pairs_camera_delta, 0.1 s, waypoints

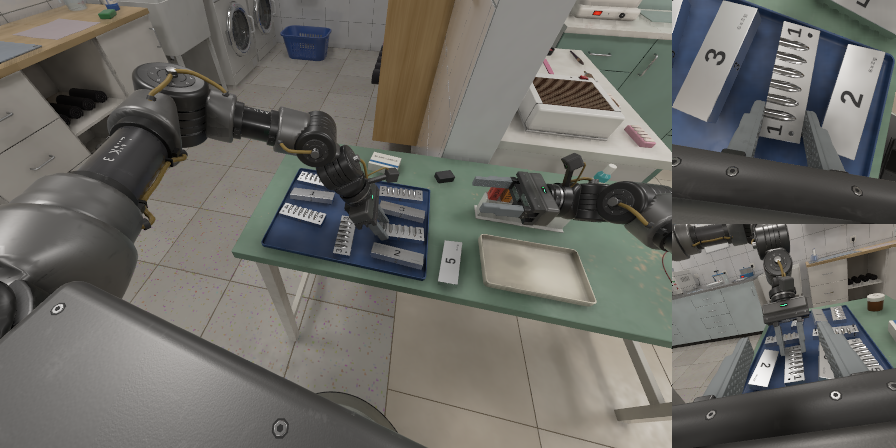R 307 -62 570, -99 -9 8, 12 -77 62, 68. L 118 9 683, 54 59 60, -15 77 -62, 40. Camera 566, 0 -63 -78

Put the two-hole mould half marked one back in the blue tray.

R: position x=+0 y=-1 z=-1 rotation rx=+0.1 ry=+0.1 rz=-0.1 | L: position x=+0 y=+4 z=+5 rotation rx=+0.0 ry=+0.1 rz=-0.1 grip=-10
